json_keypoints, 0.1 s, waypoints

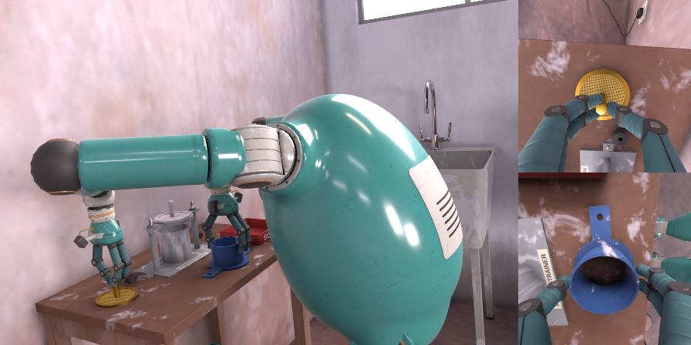R 347 -22 51, 0 1 -100, -100 -1 0, 90, tips 0 -55 146, 12 52 147, -12 52 147. L 486 254 51, -1 0 -100, 100 3 -1, 6, tips 0 11 144, 12 -10 145, -12 -14 146. Base. Camera -396 939 454, 53 -83 -17, -85 -52 -10
{"right": {"points": [347.5, -23.5, 171.3, 402.5, -21.8, 51.2, 292.3, -22.7, 51.3], "thumb": [0.0, -55.3, 145.6], "index": [11.5, 52.0, 147.2], "middle": [-11.5, 51.9, 147.1]}, "left": {"points": [486.9, 253.8, 170.6, 498.8, 254.0, 50.5, 473.0, 253.2, 50.7], "thumb": [0.0, 10.9, 143.8], "index": [11.5, -10.4, 145.1], "middle": [-11.5, -13.7, 145.6]}, "base": [0.0, 0.0, 0.000]}

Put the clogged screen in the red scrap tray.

{"right": {"points": [345.9, -24.3, 244.8, 404.1, -21.6, 125.5, 290.4, -22.3, 124.2], "thumb": [0.0, -56.3, 145.5], "index": [11.5, 55.0, 147.0], "middle": [-11.5, 54.8, 147.0]}, "left": {"points": [485.8, 254.8, 171.5, 494.9, 254.9, 51.4, 475.0, 254.3, 51.5], "thumb": [0.0, -2.1, 137.5], "index": [11.5, -1.6, 141.7], "middle": [-11.5, -1.3, 140.6]}, "base": [0.2, -0.4, 0.000]}
